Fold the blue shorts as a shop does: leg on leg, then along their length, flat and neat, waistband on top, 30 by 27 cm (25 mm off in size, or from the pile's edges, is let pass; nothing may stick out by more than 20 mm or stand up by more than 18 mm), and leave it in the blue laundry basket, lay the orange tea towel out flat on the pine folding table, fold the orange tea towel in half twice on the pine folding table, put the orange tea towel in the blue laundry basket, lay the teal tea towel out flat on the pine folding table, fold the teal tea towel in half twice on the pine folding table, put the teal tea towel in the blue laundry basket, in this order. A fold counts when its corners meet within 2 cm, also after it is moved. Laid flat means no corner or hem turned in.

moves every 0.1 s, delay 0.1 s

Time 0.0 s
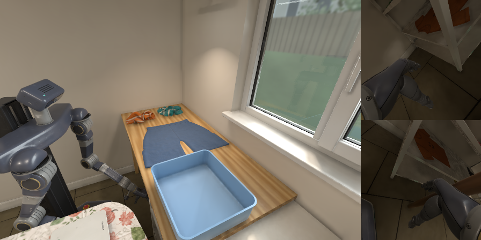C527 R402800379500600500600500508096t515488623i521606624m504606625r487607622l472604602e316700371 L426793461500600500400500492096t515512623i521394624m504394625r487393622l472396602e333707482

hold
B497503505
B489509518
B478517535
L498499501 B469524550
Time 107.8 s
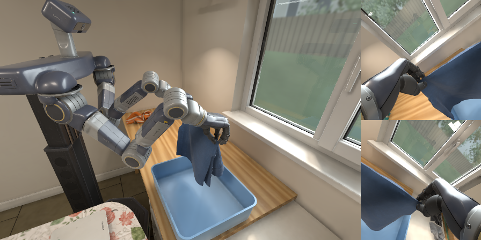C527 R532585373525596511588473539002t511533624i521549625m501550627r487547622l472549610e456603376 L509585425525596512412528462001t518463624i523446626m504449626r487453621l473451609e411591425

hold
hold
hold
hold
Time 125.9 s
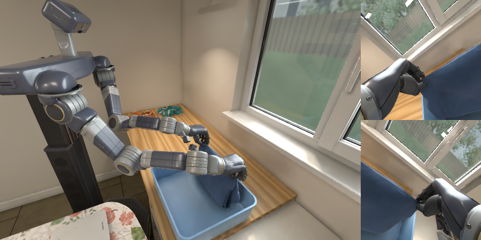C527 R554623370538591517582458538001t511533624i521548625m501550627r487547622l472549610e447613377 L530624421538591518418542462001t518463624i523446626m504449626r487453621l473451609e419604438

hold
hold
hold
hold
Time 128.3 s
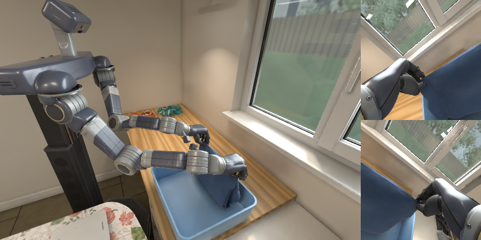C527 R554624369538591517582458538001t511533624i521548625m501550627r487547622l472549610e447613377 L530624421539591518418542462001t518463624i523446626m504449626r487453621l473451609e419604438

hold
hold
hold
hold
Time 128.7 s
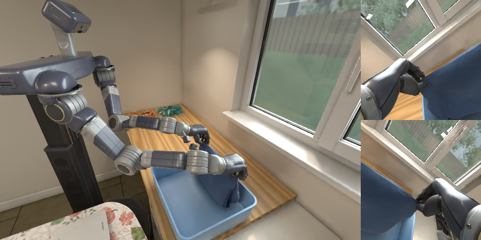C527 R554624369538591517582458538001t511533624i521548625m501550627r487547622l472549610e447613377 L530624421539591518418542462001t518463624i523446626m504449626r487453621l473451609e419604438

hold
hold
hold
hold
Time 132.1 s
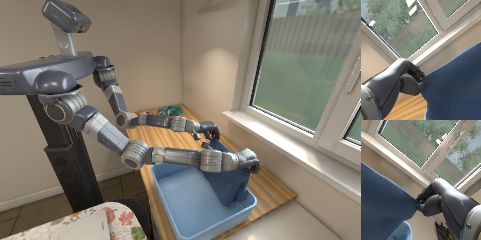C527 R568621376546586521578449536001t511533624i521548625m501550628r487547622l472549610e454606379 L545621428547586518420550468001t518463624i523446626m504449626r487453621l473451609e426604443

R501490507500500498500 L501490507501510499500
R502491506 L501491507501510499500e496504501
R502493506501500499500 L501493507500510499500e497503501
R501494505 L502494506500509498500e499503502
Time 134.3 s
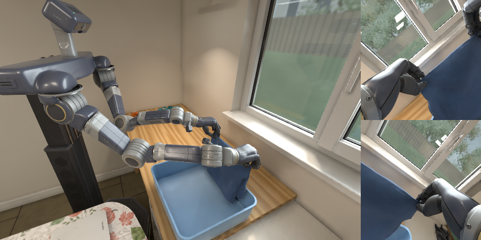C527 R569619379546586521578449536001t511533624i521548625m501550628r487547622l472549610e455606379 L545619430551586506415551490000t519463624i523446626m504449626r487453621l473451609e423608444

R485501493 L486501493500499502500
R483501493499500502500 L483501492499498502500
R482501492499500502500 L482502491499498503500
R482503491498500503500 L482503491500498503500
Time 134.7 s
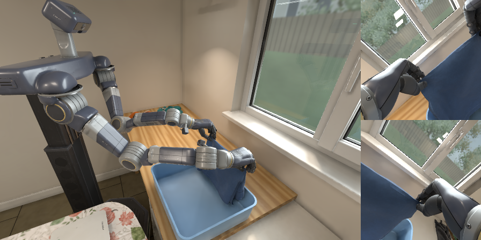C527 R561620374543588520580452537001t511533624i521548625m501550628r487547622l472549610e451610378 L538621426547588507413547487000t519463624i523446626m504449626r487453621l473451609e418609443

R482504490498500503500 L483504491500497503500
R482505491499500503500 L482505490499496504500
R482506491499500503500 L482506491499496504500
R483508491498500504500 L483508491499497504500
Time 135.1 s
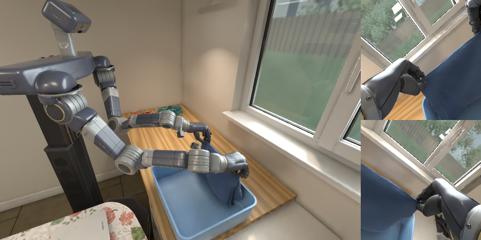C527 R554623370539590518582457537001t511533624i521548625m501550627r487547622l472549610e447614377 L530623422542591509411542482000t519463624i523446626m504449626r487453621l473451609e414610441

R483509492498500504500 L483510492499497504500
R483511493498500504500 L483512493499496504500
R484514493498500504500 L483514493499496504500e493498495
R484515493498500504500 L484515493499496505500
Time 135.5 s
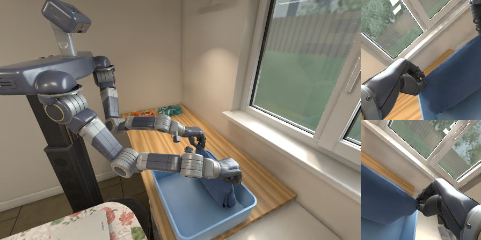C527 R547628367534593516584462538001t511533624i521548625m501550627r487547622l472549610e444616377 L524628418536593509410537477000t519463624i523446626m504449626r487453621l473451609e412610441

R484516493498500504500 L484516492498497505500
R484516493497500505500 L484516494498497505500
R484516494497499505500 L484516494498497505500
R484515494498499504500 L484516494499497505500
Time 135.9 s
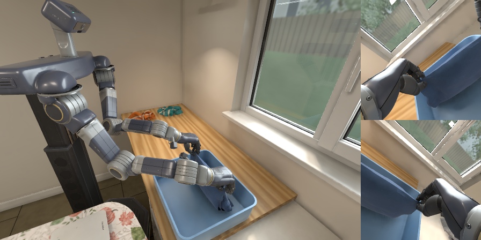C527 R540637363527596512587471540001t511533624i521548625m501550627r487547622l472549610e439619376 L516637415528596508409529471000t519463624i523446626m504449626r487453621l473451609e408611439

R484515494498500504500 L484516494499498505500
R484516494498500505500 L484516493498498505500
R484516494498500505500 L484516494498497505500
R484516494497500505500 L484516494498497504500
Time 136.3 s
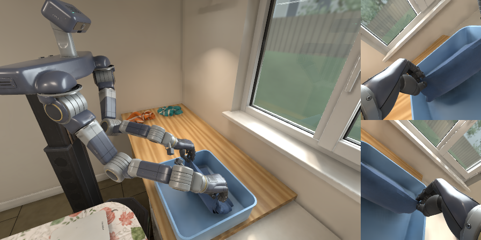C527 R533644360520597510589478541001t511533624i521548625m501550627r487547622l472549610e435621376 L509644411520598507408522467000t519463624i523446626m504449626r487453621l473451609e406611439

R485515494497500505500 L485516494498498504500
R485515494498500504500 L485516494498498505500
R486515494498500504500 L486515495498498505500
R486515495498500505500 L486515495498497505500
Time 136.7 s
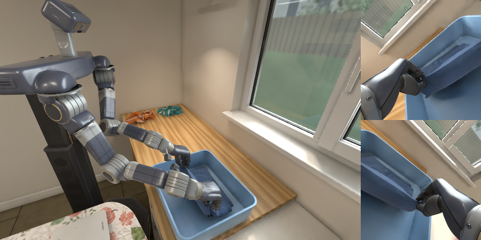C527 R527651357514599507590484541001t511533624i521548625m501550627r487547622l472549610e433623376 L503651409514599506408515464000t518463624i523446626m504449626r487453621l473451609e405612439

R487515495498500505500 L486515495498497504500
R487514495497500504500 L487514495498498504500
R487514495497500504500 L487514495498498504500
R488513496498500504500 L488513496498498504500
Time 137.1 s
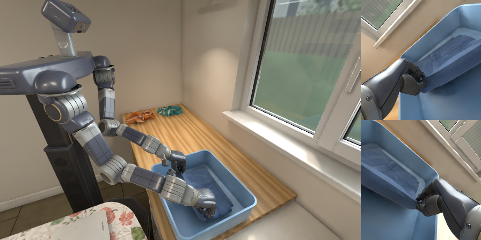C527 R521659354507600503591493542001t511533624i521548625m501550627r487547622l472549610e429625376 L497659406507600503409507459000t518463624i523446626m504449626r487453621l473451609e403612439

R489513496498500504500 L489513496498499504500e498498497
R489512496498500503500 L489513496498500504500e497499497
R490511496499500503500 L490511496498500503500
R491510497499500503500 L491510497499500503500
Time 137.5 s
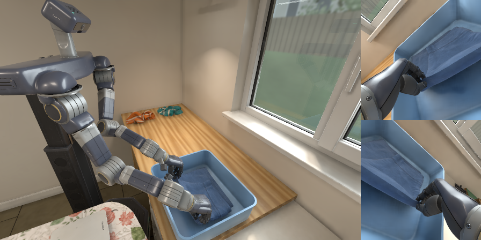C527 R516665352501600501591498542001t511533625i521548625m501550627r487547622l472549610e427626376 L492665404501600500409501458000t518463624i523446626m504449626r487453621l473451609e402612438

R491510497498500503500 L491510498499500503500
R492509497498500503500 L492509498498500502500
R493507498 L493508498499500502500
R495504499499500501500
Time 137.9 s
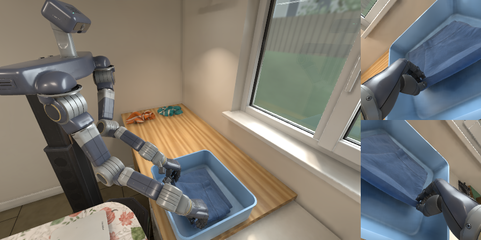C527 R513669351498600499591503542001t511533625i521548625m501550627r487547622l472549610e426626376 L489669402498600499409497458000t518463624i523446626m504449626r487453621l473451609e402612438

L498501501
hold
L499499501
hold
R499498501
hold
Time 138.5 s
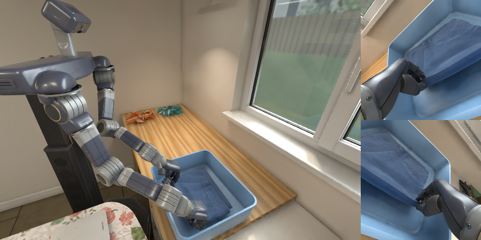C527 R512670350497600498591503542001t511533625i521548625m501550627r487547622l472549610e426626376 L489670402497600499409497458000t518463624i523446626m504449626r487453621l473451609e402612438

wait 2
R498500500 L499500500499500500500
R497501499500500501500 L497501499499500501500
R496502499499500502500 L496502499499500502500
R495503499499500502500 L496503499
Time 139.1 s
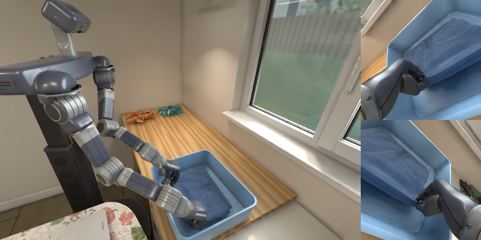C527 R512670350496600498591505542001t511533625i521548625m501550627r487547622l472549610e426626376 L488670401495600498409495459000t518463624i523446626m504449626r487453621l473451609e402612438

R495503499499500502500 L496503499499500501500
R495503499 L495503499499500502500
R496503499499500501500 L495503499499500502500
R496503499499500502500 L496504500
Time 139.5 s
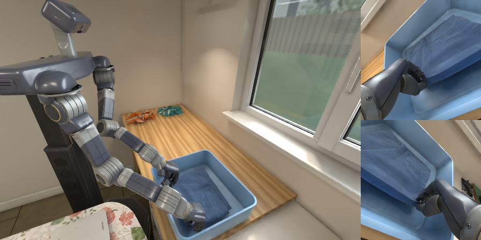C527 R510672349494600497591507542001t511533625i521548625m501550627r487547622l472549610e425627376 L487672401493600497409493459000t518463624i523446626m504449626r487453621l473451609e402612438

R496503500499500502500 L497504500499500501500
R497504500499500502500 L497504499499500502500
R497504500 L497504499499500502500
R497504499499500501500 L496504500
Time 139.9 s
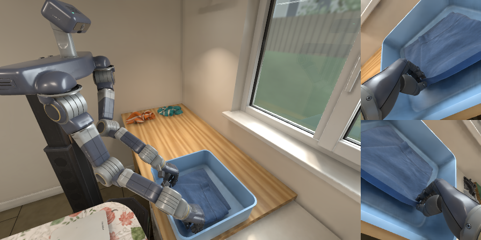C527 R509674349491600496590510542001t511533625i521548625m501550627r487547622l472549610e425627375 L486674400491599496409490459000t518463624i523446626m504449626r487453621l473451609e402612438

R496505499499500502500 L496504500499500501500
R496504500 L496505500499500502500
R497504500499500501500 L497505500
R498505500499500501500 L498505500500500502500
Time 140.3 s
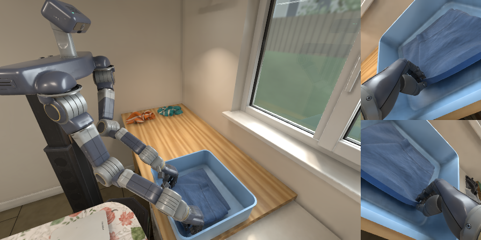C527 R508676348489599495590512541001t511533625i521548625m502550627r487547622l472549610e425627375 L485676400489599495410488459001t518463624i523446625m504449626r487453621l473451609e402612438

R498505500499500502500 L498504500
L498503501499500501500
hold
hold
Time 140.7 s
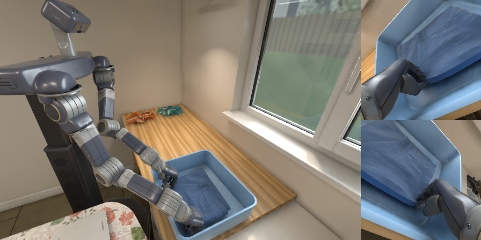C527 R508677348488599494590514541001t511533625i521548625m502550627r487547622l472549610e425627375 L484677400487599494410486459001t518463624i523446625m504449626r487453621l473451609e403612438

hold
R499499501 L499499501
hold
hold
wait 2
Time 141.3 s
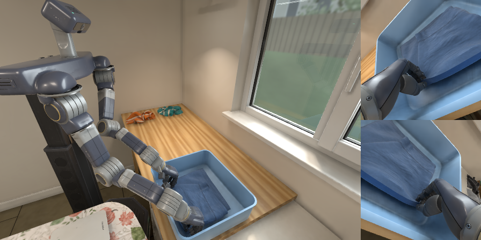C527 R508677348487599494590514541001t511533625i521548625m502550627r487547622l472549610e426627375 L484677400487599494410486459001t518463624i523446625m504449626r487453621l473451609e403612438

R499499501 L499499501
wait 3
Rt507532487i498485492m503490494r500501500 Lt501471488i497515494m501510495r500499501l499500501
Rt506521493i499495497m502497496r500507501l499505500 Lt499482493i497507497m500502497r500493501l498494501
Rt504503499i500510501m502510499r500512501l498517501 Lt497500499i498494500m500490500r500483502l499487501
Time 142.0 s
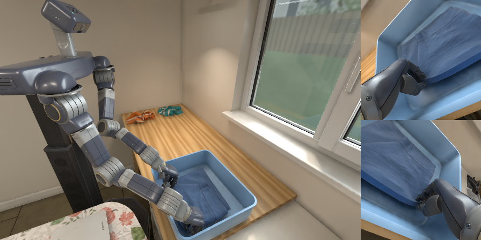C527 R508677348487599494590514541001t511533625i521548625m501550627r487547622l472549610e426626375 L484677400487599494410486459001t518463624i523446626m505449626r487452622l472451609e403612438

Rt504493500i500516501m502515499r499521502l501516500 Lt497510500i499487500m500488499r500483500l500484500
Rt504491500i500518500m502513499r500514499l501513499 Lt498512500i500487500m500488499r501489499l501484500
Rt502491500i500516499m501511500r500509499 Lt498512500i500489499m500490499r500493499l501491499
Rt501496500i500508500m500505500l500505499 Lt499506500i500496500m500495500
